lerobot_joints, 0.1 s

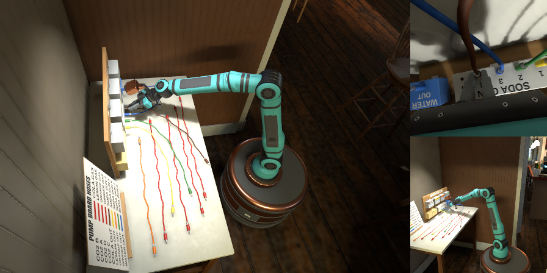R joints 31 15 101 66 24 -80, 859 -382 84, 84 -7 -54, 8 100 0, 13. Camera 908 649 1229, -28 -52 -81, -94 31 12
{"j1.pos": 30.9, "j2.pos": 14.7, "j3.pos": 100.7, "j4.pos": 66.4, "j5.pos": 23.9, "j6.pos": -79.6, "grip.pos": 12}

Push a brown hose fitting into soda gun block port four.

{"j1.pos": 30.5, "j2.pos": 15.8, "j3.pos": 99.3, "j4.pos": 66.3, "j5.pos": 23.7, "j6.pos": -78.8, "grip.pos": 0}
